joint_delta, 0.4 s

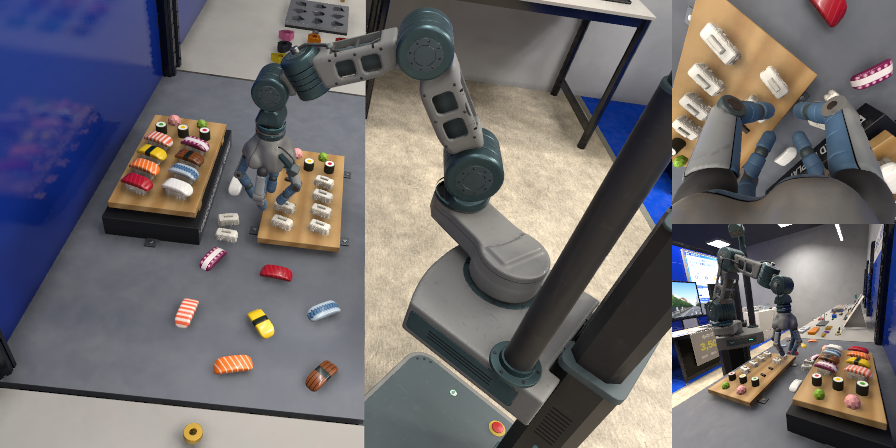R joints 16 -52 26 99 0 56 4, 547 188 886, 0 -1 -100, 85 52 0, 41, tips 0 -30 157, 30 0 158, 0 30 157, -30 0 157. Torso joints 550. Base. Camera -125 830 1660, 44 -60 -67, -72 -68 13

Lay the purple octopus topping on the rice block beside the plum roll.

R424489567396497534416500t500499500i500500500m500500500r499500500 B500500500
